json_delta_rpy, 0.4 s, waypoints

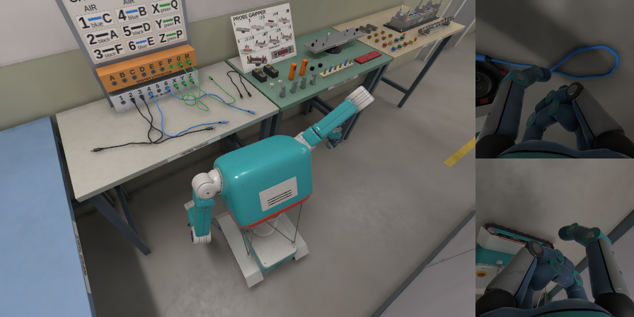R 163 -588 509, -28 0 -96, -94 18 27, 0, tips 0 18 95, 15 0 123, 0 -16 67, -15 0 123. L 280 309 80, -2 -19 -98, 15 97 -19, 0, tips 0 -18 95, 15 0 123, 0 16 67, -15 0 123. Base. Camera -424 404 1597, 55 -29 -78, -45 -89 1

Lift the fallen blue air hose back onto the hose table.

{"right": {"position": {"x": -0.2, "y": 0.0, "z": -0.1}, "thumb": {"thumb_x": 0.0, "thumb_y": 5.3, "thumb_z": -10.9}, "index": {"index_x": -0.1, "index_y": 0.0, "index_z": 0.0}, "middle": {"middle_x": 0.0, "middle_y": 0.2, "middle_z": 8.8}, "ring": {"ring_x": 0.1, "ring_y": 0.0, "ring_z": 0.0}}, "left": {"position": {"x": 9.0, "y": -6.8, "z": -18.9}, "thumb": {"thumb_x": 0.0, "thumb_y": -6.0, "thumb_z": -10.4}, "index": {"index_x": -0.1, "index_y": 0.0, "index_z": 0.0}, "middle": {"middle_x": 0.0, "middle_y": 0.6, "middle_z": 9.0}, "ring": {"ring_x": 0.1, "ring_y": 0.0, "ring_z": 0.0}}}
